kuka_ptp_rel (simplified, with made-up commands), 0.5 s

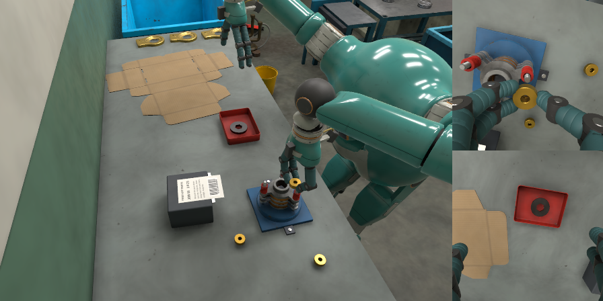R joints 150 87 -85 107 126 -109 -33, 400 -258 272, 0 0 -100, 0 100 0, 126, tips 0 -75 146, 12 74 147, -12 74 147. L joints 139 73 -90 114 -64 88 157, 438 158 144, 1 0 -100, 3 100 0, 17, tips 0 17 144, 12 -17 146, -12 -17 146. Torso joints 386. Base. Camera 778 530 715, -29 -66 -70, -91 42 -1

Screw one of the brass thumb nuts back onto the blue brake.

R: PTP_REL {A1 -0.03, A2 -0.01, A3 -0.01, A4 -0.04, A5 -0.03, A6 0.01, A7 -0.05}
L: PTP_REL {A1 -0.31, A2 1.92, A3 0.21, A4 4.13, A5 -1.45, A6 -2.01, A7 2.22}
L: GRIP(1.9)
